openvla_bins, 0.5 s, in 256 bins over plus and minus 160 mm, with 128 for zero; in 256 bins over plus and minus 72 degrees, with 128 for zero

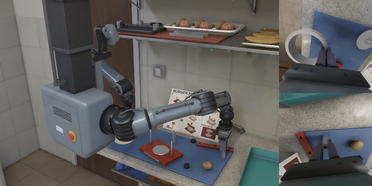R 449 295 1559, 3 93 38, -45 35 -82, 21. L -62 226 1693, 3 92 38, 51 -34 79, 8. Base. Camera 951, -3 -93 -38

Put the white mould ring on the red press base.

128 128 128 128 128 128 28 194 116 77 127 106 120 0 128 128 128
